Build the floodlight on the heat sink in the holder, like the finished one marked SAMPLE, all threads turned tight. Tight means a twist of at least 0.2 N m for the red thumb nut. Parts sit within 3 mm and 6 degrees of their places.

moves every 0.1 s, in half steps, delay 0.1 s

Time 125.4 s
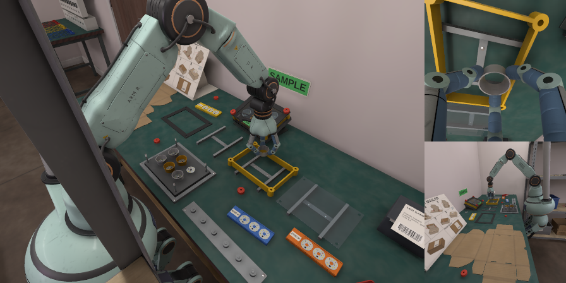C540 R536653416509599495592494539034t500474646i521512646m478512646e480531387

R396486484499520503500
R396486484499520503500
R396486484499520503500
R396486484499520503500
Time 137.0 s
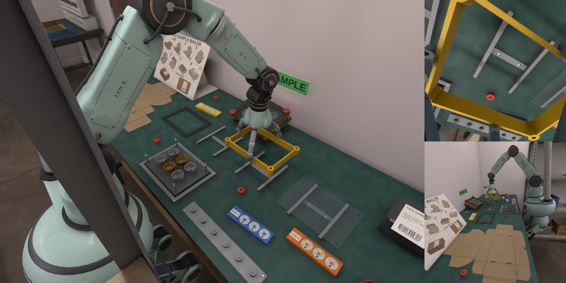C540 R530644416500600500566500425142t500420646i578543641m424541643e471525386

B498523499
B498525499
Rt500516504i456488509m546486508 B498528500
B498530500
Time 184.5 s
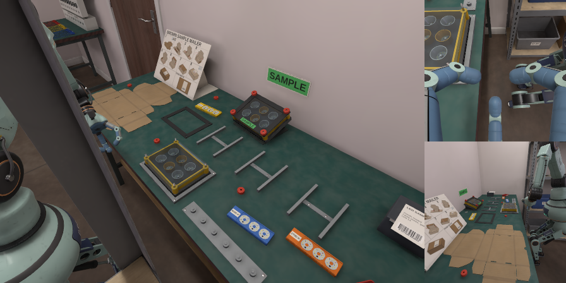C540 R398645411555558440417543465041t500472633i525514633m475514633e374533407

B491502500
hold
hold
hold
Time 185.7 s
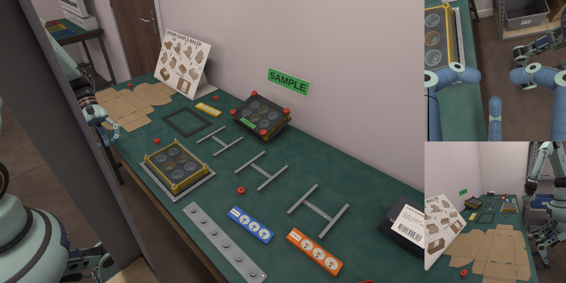C540 R401640414534574443407537492041t500472633i525514633m475514633e378526395

R578518567533534515500
R577522567530528512500
R577520567529524508500
R577520567527520505500
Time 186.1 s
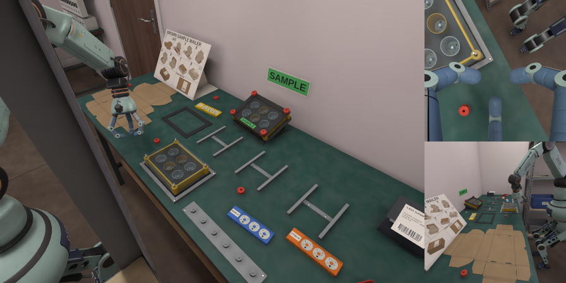C540 R417644429509590457406522527041t500472633i525514633m475514633e390530394

R577520567527516503500
R576522566526514501500
R575526564526514501500
R574532560523512500500
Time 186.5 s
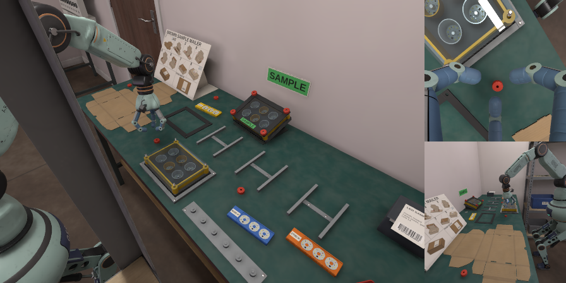C540 R434648444501597475411512543041t500472633i525514633m475514633e400538397

R575540557521510499500
R572548554521510499500
R568556549519510499500
R556556541516506498500
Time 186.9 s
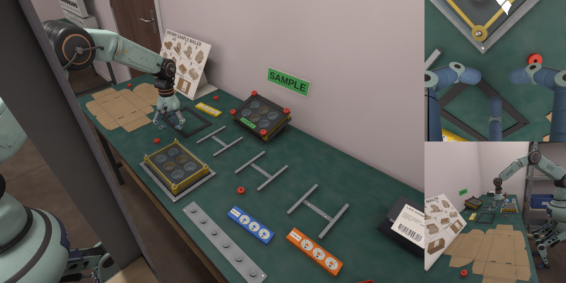C540 R451656457499600491415504553041t500472633i525514633m475514633e409550401

R544550531512504498500
R524532519508502499500
hold
hold
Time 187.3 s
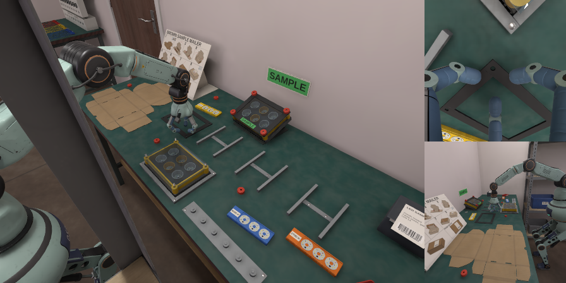C540 R461666465499600500417500556041t500472633i525514633m475514633e415563404

hold
hold
hold
R498502501
R499502503
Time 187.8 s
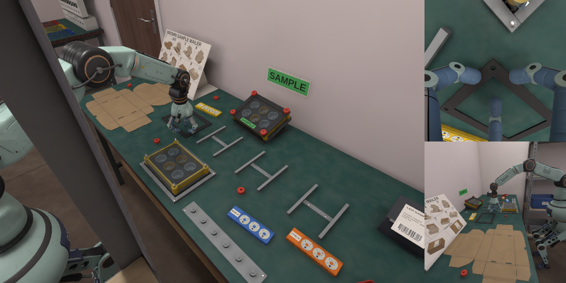C540 R460666465500600500417500556041t500472633i525514633m475514633e415562404

hold
hold
hold
R505518496
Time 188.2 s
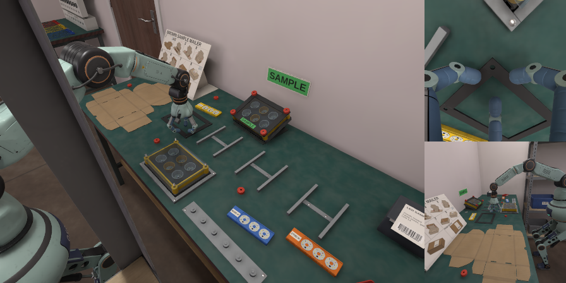C540 R460666465500600500417500556041t500472633i525514633m475514633e415563404

R508534493
R505534496
R502524499
R500514500
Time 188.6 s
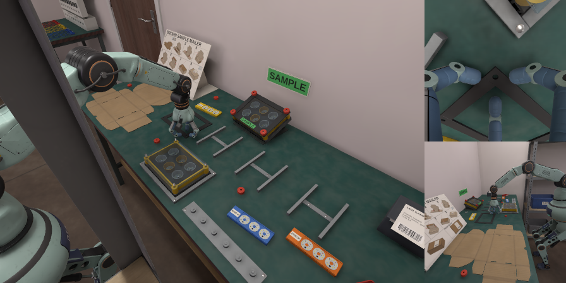C540 R461672464500600500417500556041t500472633i525514633m475514633e416566404

hold
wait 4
R502498499
hold
hold
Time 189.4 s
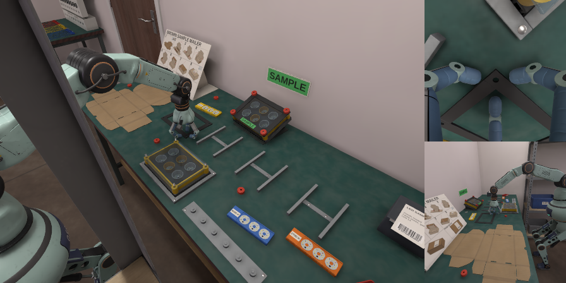C540 R462673464500600500417500556041t500472633i525514633m475514633e416567405

hold
R500502500
R500504500
R500504500
R500504500
R500506500
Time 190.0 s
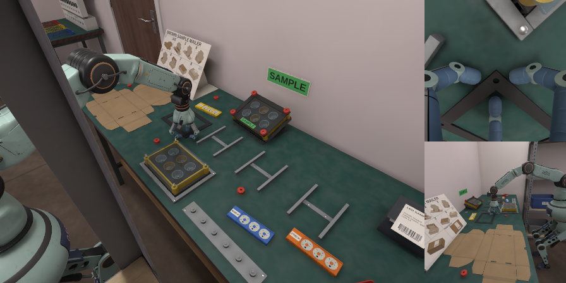C540 R462674464500600500417500556041t500472633i525514633m475514633e416567405

R500506500
R500506500
R500500500
hold
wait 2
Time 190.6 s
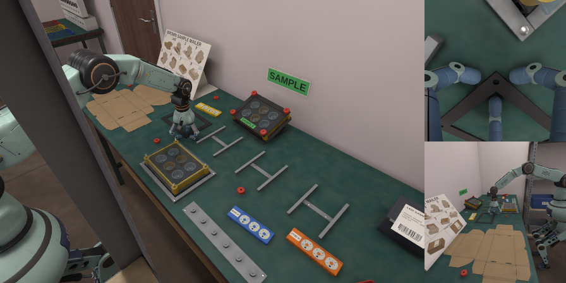C540 R462674464500600500417500556041t500472633i525514633m475514633e416568405

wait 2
R501500502t500505500i495498500m505497500
hold
Rt500505500i495498500
Rt500503500i496497500m505497500
Rt500503500i496497500m505497500
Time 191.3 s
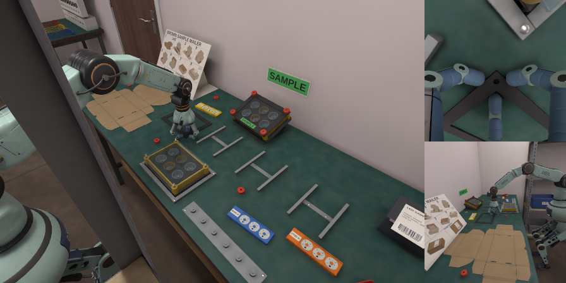C540 R462674464500600500417500556031t500477633i520512633m480512633e416568405

Rt500503500i496497500
Rt500503500i500500499m500500499
Rt500499499i499500499m501499499
R500502500t500502498i494497497m506497497
R500502500t500505496i490494495m511494494
R500502500t500509495i486492492m514492491
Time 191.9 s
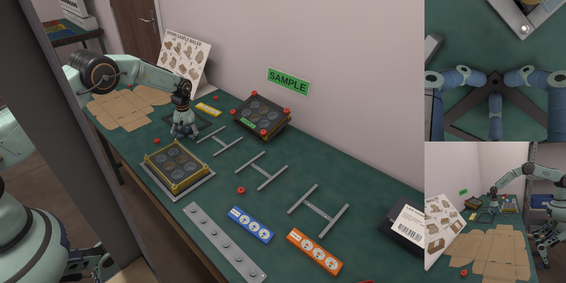C540 R462674464500600500417500556025t500479632i518510632m482510633e416568405

R500504500i486493491
hold
hold
R502502499
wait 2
R500494500502500499500
R500486500504500499500
R500482500508500499500
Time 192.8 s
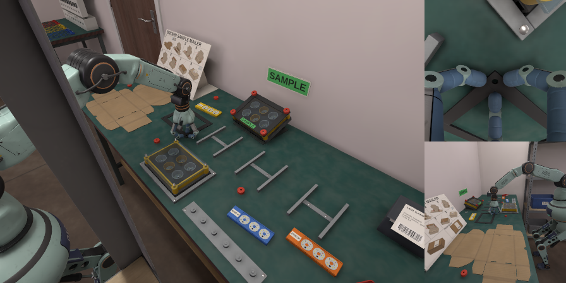C540 R462673464500600501417500556025t500479632i518510633m482510633e416567405

R499484498511500500500
R501484497513500500500t500507496i489494493m513493491
R502478499515500499500t500505497i491496495m511494492
R501460497m512494492
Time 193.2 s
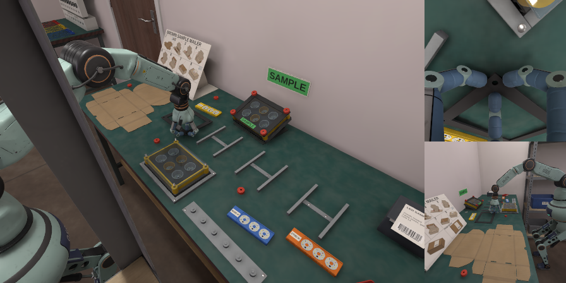C540 R462670464501600509417495556025t500480632i517509632m481510634e416561402

R499440492m512494491
R498428471t500504498i490496494m514493490
R499430445t500502500i491497495m513494491
R500452421t500502500i489496494m514494490
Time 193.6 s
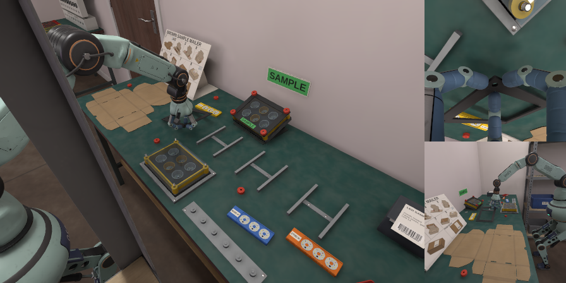C540 R462657460501599512417494555023t500482629i517509632m481510634e414551397

R500476404t500503500i488495493m515493488
R500490397t500504499i487495492m517493487
R499494396
R499494396t500504500
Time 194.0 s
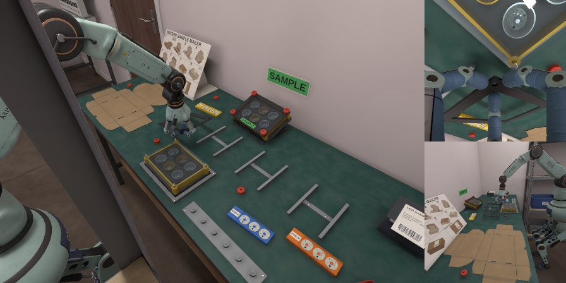C540 R461652439501599512417494555023t500482630i517509632m481509634e412537386

R500494397
R500494397498498501500
R500494397
R499494396
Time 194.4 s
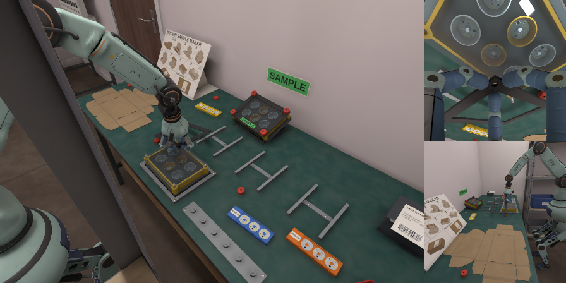C540 R461650416501599512417494555023t500482630i517509632m481510634e411528375

R499494396t500503500i486496492m518493486
R500494397498500501500
R501496401
R500504421
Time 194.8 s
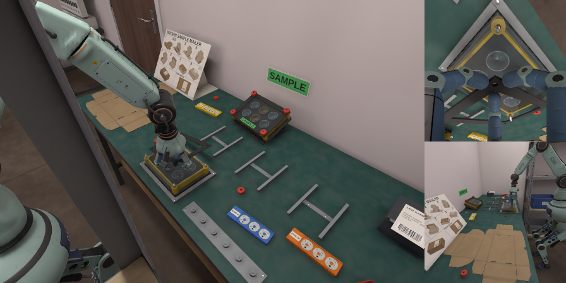C540 R461649393501599512417494555023t500482630i517509632m481510634e409522364

R500510444498500501500
R501508468t500505497i489494493m517490488
R499502481t500503497i497496497m520486485
Ri501498501
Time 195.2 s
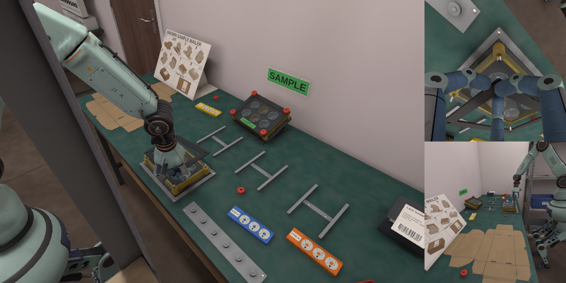C540 R461651385500599511417494555018t500486629i505505625m476519638e409521360

hold
Ri501500501
hold
R501500497t500499501
hold
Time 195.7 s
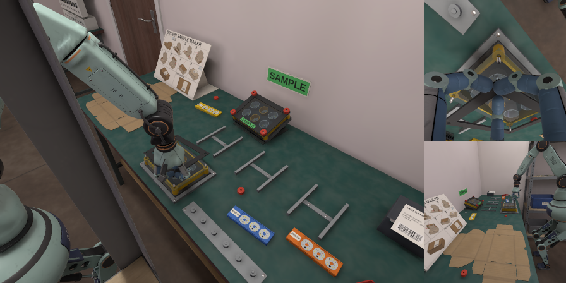C540 R461651385500599511417494555017t500487627i506503626m476519638e409521360

R500498494
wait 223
R502500493
R502504493498500501500
R502506493496500500500
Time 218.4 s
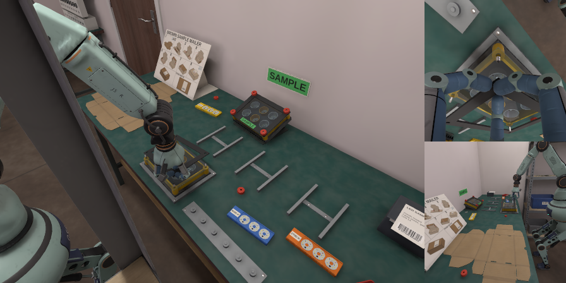C540 R461651385500599511417494555017t500487628i506503626m477518638e410521361

R502508493496500500500
R502508493496500500500
R502510493496498500500
R500510494496500500500
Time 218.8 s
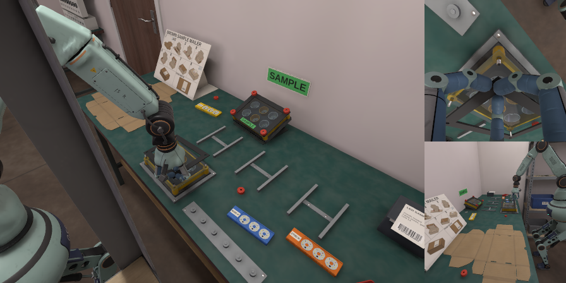C540 R461653385500600508416496555017t500487628i506503626m477518638e411522362

R502510493496500500500
R502508493496500501500
R502508493494500500500
R502510493494500500500
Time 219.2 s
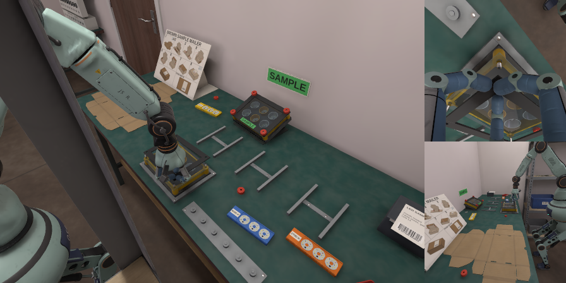C540 R461655385500600505416497554016t500487628i506503626m477517637e412523363

R500510494496500500500
R500510494496500500500
R502510493
R502510493498500501500
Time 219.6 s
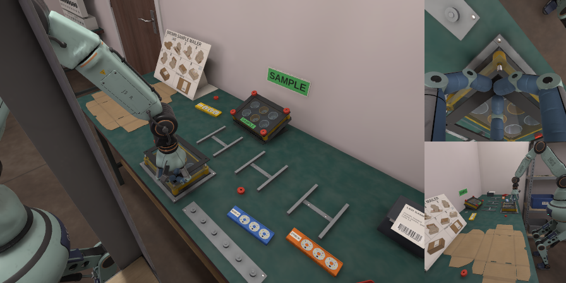C540 R461657385500600501416500554016t500486628i506503626m478517637e413525364

R501508491
R501508491
hold
R501498497500500500500
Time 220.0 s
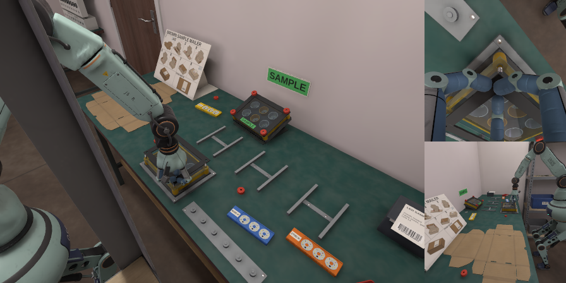C540 R461659385500600501416500554016t500486628i506503626m478517636e414526365

hold
R500498496
Rm517486487
hold
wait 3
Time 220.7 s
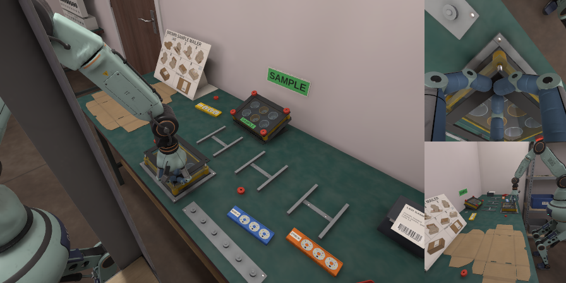C540 R461659386500600501416500554014t500486628i506503626m480516635e414526365

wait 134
R502502493
Rt500502498i498499498m519485485
R502502493t500498500i503501501m514488489
Rt500491503i512507505m504494495
Rt500485505i519511507m496499497
Rt500487504m496499497
Rm497498497
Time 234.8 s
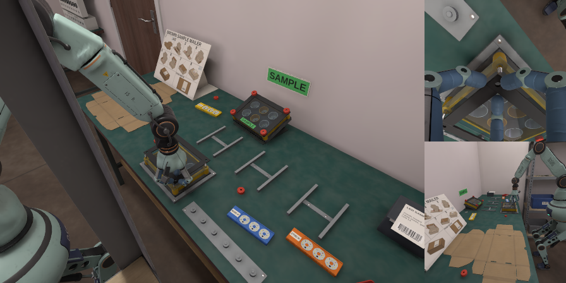C540 R461659385500600501416499554032t500477631i517510631m476517634e414526365

Rm499496497
hold
Rm501496498
R500500500
Rm502497499
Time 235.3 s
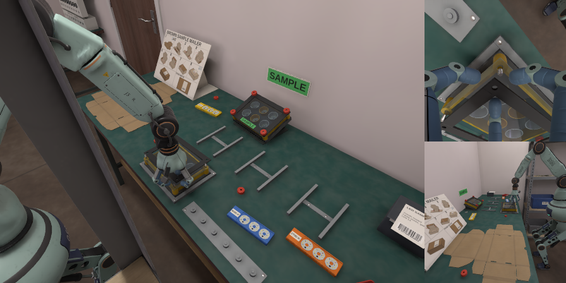C540 R461659385500600501416500554042t500471632i524514632m473515632e414526365

R496498506m503497499
R494494513498502501500
R495496510m502499500
Rm500501501
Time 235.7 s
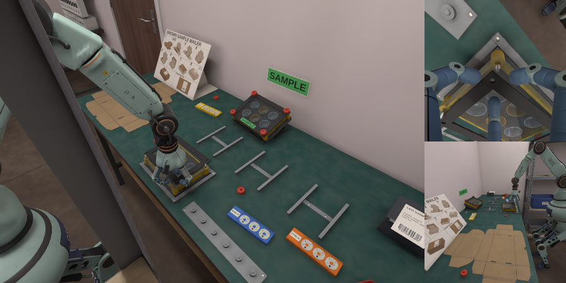C540 R460658387500600500416500555040t500472632i524514632m475512631e414526366

Rm500502501
hold
R500500500500498500500
R503504503500496500500
R508508505500494500500
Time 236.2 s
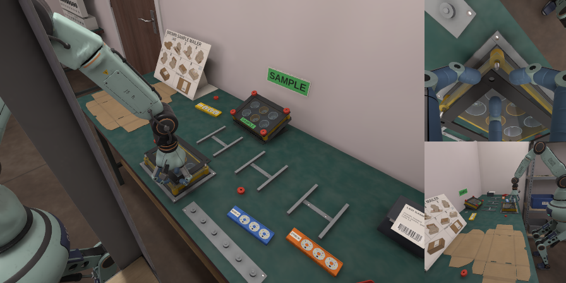C540 R460658387500600500416500555040t500472633i524514632m476514632e413526366

R506512504
R503512501
R500506500
R500502500
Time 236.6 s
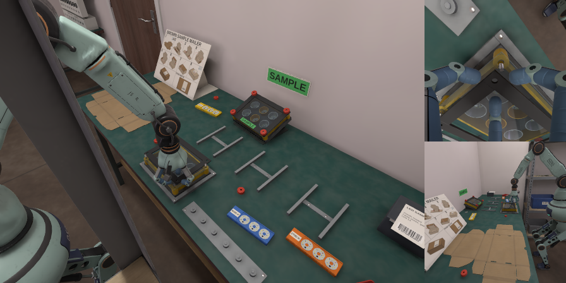C540 R461661387500600500415500552040t500472633i524514632m476514632e415528367

Rt500505500i496498500m504498500
hold
Rt500505500m504498500
Rt500503500i496498500m504498500
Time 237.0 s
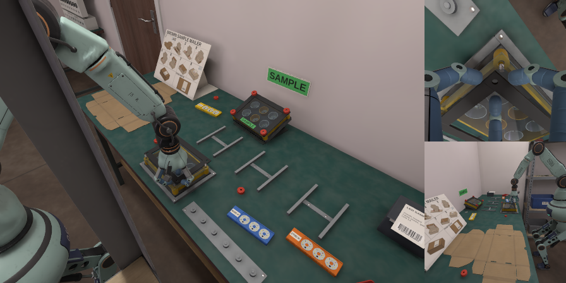C540 R461661388500600500415500552034t500475633i522513632m478513632e415528367

Rt500503500i496498500m504498500
Rt500503500i496498500m504497500
Rt500503500i496498500m504497500
Rt500503500i501500500m499500500
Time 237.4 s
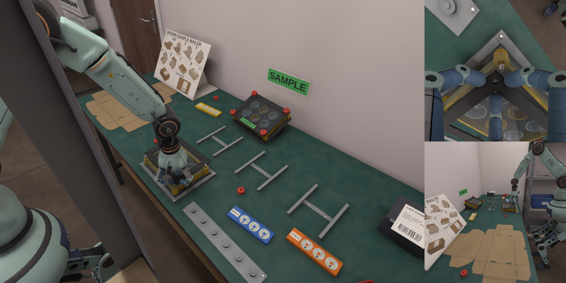C540 R461661388500600500415500552026t500479633i518511632m482511633e415528367

Rt500501499i497498498m504498498
Rt500505496i491495494m509495494
Rt500508494i486492491m515491490
Rt500510493i486492490m515491489
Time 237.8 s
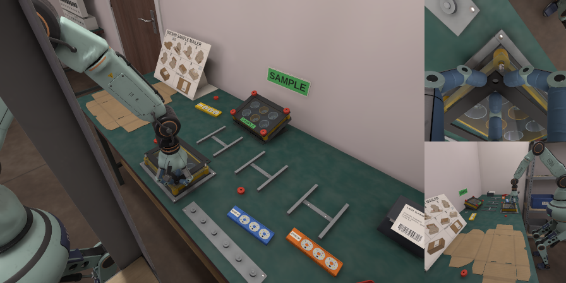C540 R461661388500600500415500552025t500479633i518510632m482510633e415528367

Rt500508495i488494492m513493491
Rt500506496i490495494m511494493
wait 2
R500498504
R499496509
R500494511502500499500
R499490509504500500500
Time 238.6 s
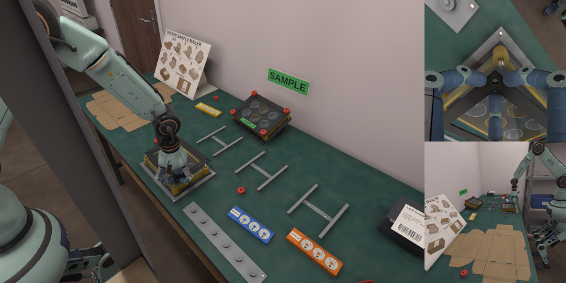C540 R461660389500600500415500552025t500479632i518510632m482510633e415528367

R499484503506500500500
R501480497508500499500
R501480497511500500500i490496494m512493491
R500480500513500500500
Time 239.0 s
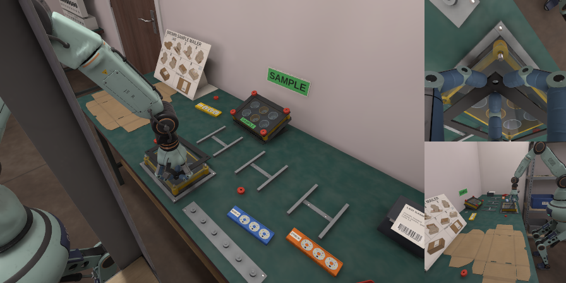C540 R461657389500600505415497552025t500480632i517510632m481510634e413525366

R500478500513500500500t500506497i490495494m513493490
R500480500511500500500t500507496i488494493m515492488
R500488500t500508496i487494492m516491487
R502496499503500501500m517491487
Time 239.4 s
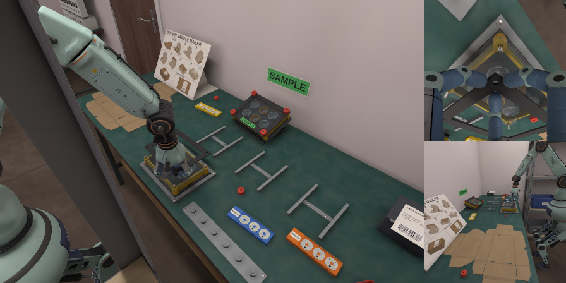C540 R461653390501599513415493552025t500480632i517510632m481510634e411523363

hold
hold
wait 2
R497500499
R495502498
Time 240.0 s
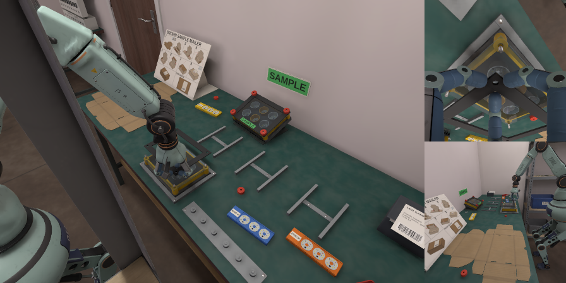C540 R462652390500599514415493552025t500480632i517510632m481510634e411522362

R497500499
Rm517491486
hold
hold
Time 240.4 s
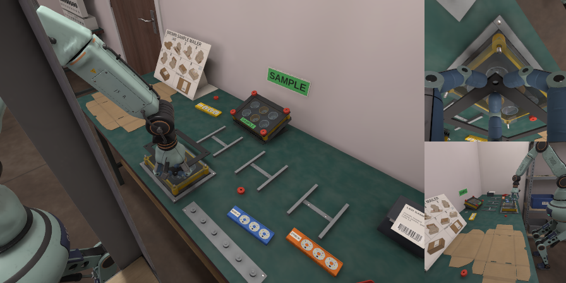C540 R461653389500599514415493552025t500480632i517510632m481510634e411522362

R498502490
R497502480503500501500
R497502475503500503500
R495504476501502504500m518491485
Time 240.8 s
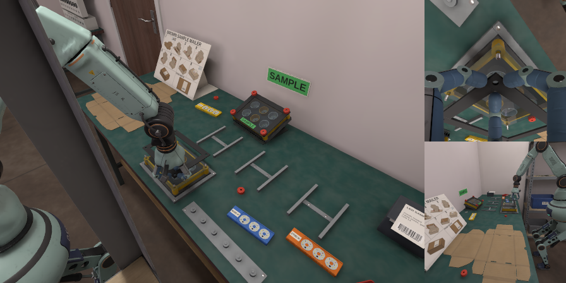C540 R460653386499599515415491552025t500480632i517510632m481510634e411522361

R496506478501502504500
R496510484
R498514490
R500516494
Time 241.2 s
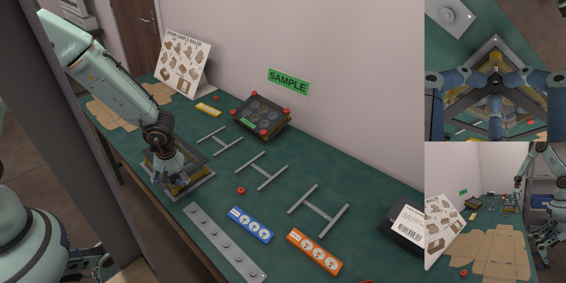C540 R460655383498599516415490552025t500480632i517510632m481511634e412522359

hold
R500502500
hold
Rt500508497i486495493m518490484
hold
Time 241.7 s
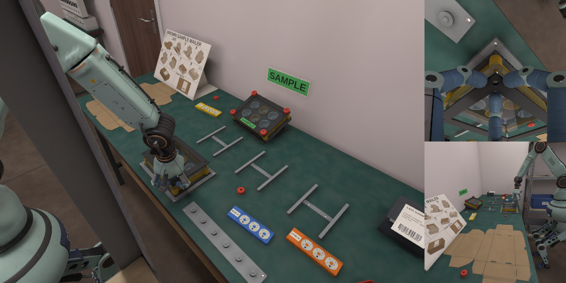C540 R460656382498599516415490552025t500480632i517510632m481511634e413523360

hold
hold
R501498502
hold
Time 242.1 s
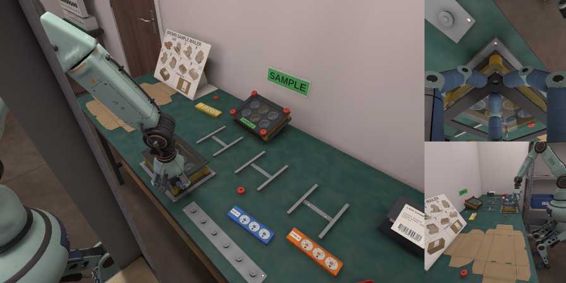C540 R460656382498599516415490552025t500480632i517510633m481511634e413523360

hold
hold
R500500500496500501500
R499500498494500500500t500507496m519490483
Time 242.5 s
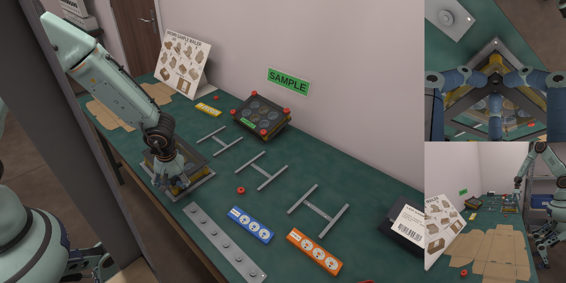C540 R460656382498599515415490552025t500480632i517510633m481510634e413523360

R500500500496500500500
hold
hold
R499500498501500502500
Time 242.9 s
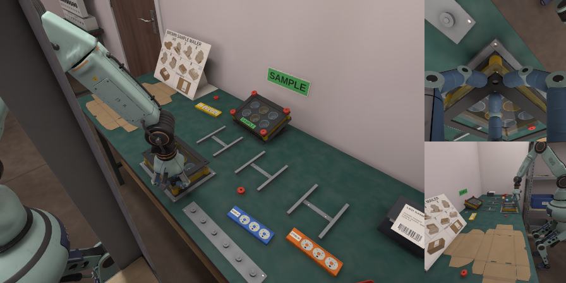C540 R460656382497599512415491553025t500480632i517510633m481510634e413523361

R499502498
R499506498501500502500
R499510498
R500510500
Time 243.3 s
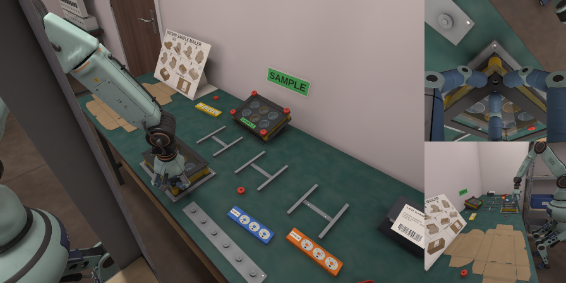C540 R460657382496599512416490553025t500480632i517510633m481510634e414524361

R500510500
hold
hold
hold
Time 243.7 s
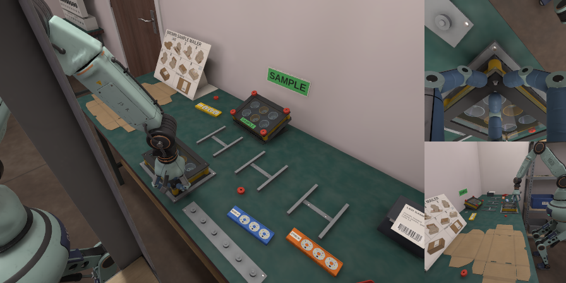C540 R459659382496599512416490553025t500480632i517510633m481511634e415525361

R500500500
R501500502t500507497i487496493m519490482
R501498502497500499500
hold
R501502502499500498500
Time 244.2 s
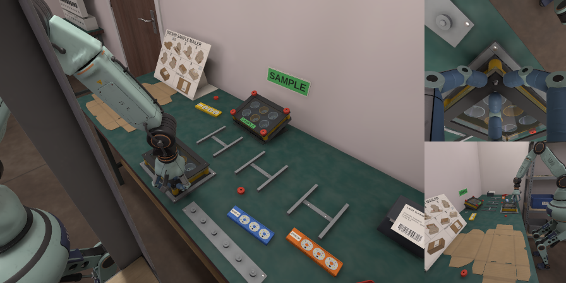C540 R460659382497599511416491553025t500480632i517510633m481510634e415525361

R500504500
hold
R500500500500500500500
hold
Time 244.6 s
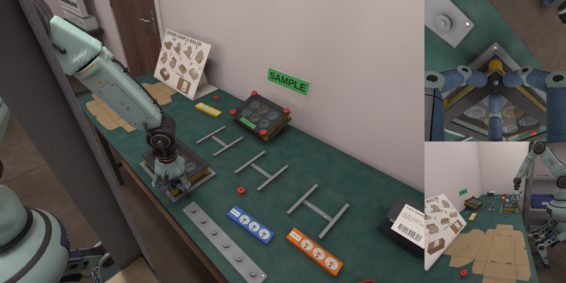C540 R460660382497599510416492553025t500480633i517510633m481510633e415525362

hold
R500504500498500501500
R499506503494500500500
R499506503493500498500
